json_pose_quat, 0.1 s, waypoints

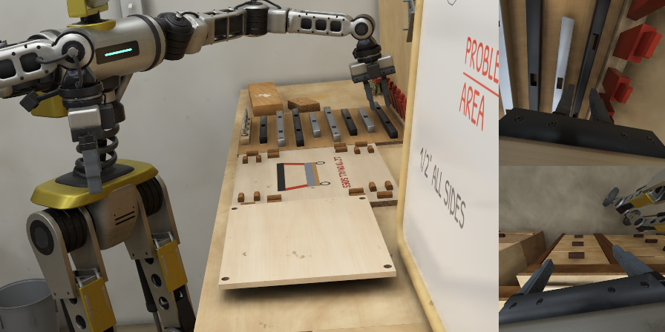R 359 -301 158, 0 0 -100, -77 64 1, 110. L 342 678 61, 14 10 -99, 79 59 17, 29. Base. Camera 1305 -1032 492, -62 73 -28, 78 62 -10
{"right": {"position": [0.359, -0.301, 0.158], "rotation": [0.001, 0.423, -0.906, -0.002], "gripper": 0.110}, "left": {"position": [0.342, 0.678, 0.061], "rotation": [0.039, 0.446, 0.891, 0.075], "gripper": 0.029}, "base": [0.000, 0.000, 0.000]}

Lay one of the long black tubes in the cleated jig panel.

{"left": {"position": [0.343, 0.679, 0.059], "rotation": [0.039, 0.446, 0.891, 0.076]}}
